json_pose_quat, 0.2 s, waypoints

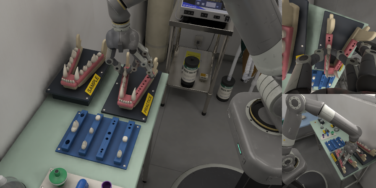R 502 -263 83, -8 0 -100, -99 6 8, 7, tips 0 -17 176, 30 94 176, 0 14 178, -30 98 175. Base. Camera 480 554 746, -4 -72 -70, -100 1 5
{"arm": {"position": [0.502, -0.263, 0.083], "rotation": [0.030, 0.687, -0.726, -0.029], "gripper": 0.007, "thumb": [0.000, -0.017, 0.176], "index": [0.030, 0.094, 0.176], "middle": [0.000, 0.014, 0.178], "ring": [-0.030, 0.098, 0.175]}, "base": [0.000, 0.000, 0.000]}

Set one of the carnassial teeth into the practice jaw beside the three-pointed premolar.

{"arm": {"position": [0.502, -0.263, 0.078], "gripper": 0.000, "thumb": [0.000, -0.008, 0.172], "middle": [0.000, 0.000, 0.172]}}
